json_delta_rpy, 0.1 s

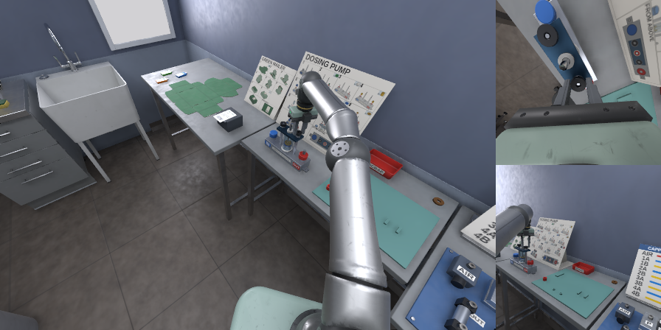R 753 124 172, 1 0 -100, 47 -88 0, 29. Base. Camera 9 170 730, 65 17 -74, 25 -97 0

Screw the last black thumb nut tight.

{"arm": {"rotation": {"roll": -0.1, "pitch": 0.0, "yaw": -11.9}, "grip": 0.22}}
